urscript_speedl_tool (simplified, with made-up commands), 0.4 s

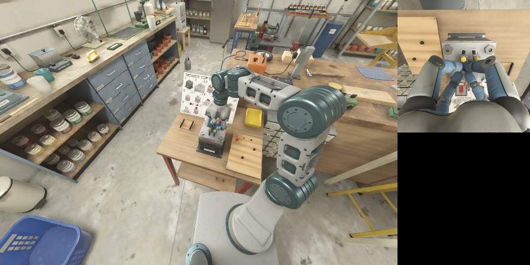R 92 534 450, 0 100 -1, -45 1 89, 14, tips 0 -17 155, 16 0 155, 0 16 155, -17 0 155. Base. Camera 747, 0 80 60, 100 0 0

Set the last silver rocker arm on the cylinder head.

speedl(in_tool([0.000, 0.000, -0.003, 0.00, 0.00, 0.00]), a=5)
rq_move(202)
set_thumb([0.000, -0.023, 0.008])
set_index([0.033, 0.000, 0.012])
set_middle([0.000, 0.036, 0.014])
set_ring([-0.035, 0.000, 0.012])
set_base([0.000, 0.000, 0.000])
